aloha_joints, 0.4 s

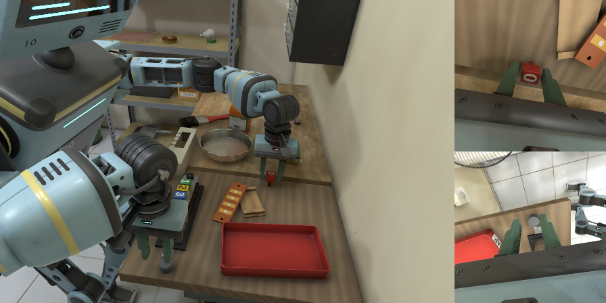R joints 131 55 -90 113 99 -96 -37, 468 -263 98, -1 0 -100, -100 -9 1, 31. L joints 124 13 -94 56 95 -88 -42, 651 110 39, 0 -1 -100, -100 -9 0, 38. Torso joints 349. Base. Camera 655 -587 563, -16 82 -55, 97 22 4
[2.166, 0.229, -1.643, 0.977, 1.654, -1.543, -0.737, 0.35, 2.292, 0.960, -1.577, 1.978, 1.726, -1.668, -0.638, 0.28, 0.349, 0.000, 0.000, 0.000]

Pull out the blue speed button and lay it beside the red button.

[2.220, 0.224, -1.606, 0.967, 1.669, -1.614, -0.738, 0.35, 2.292, 0.961, -1.577, 1.979, 1.726, -1.668, -0.638, 0.28, 0.349, 0.000, 0.000, 0.000]
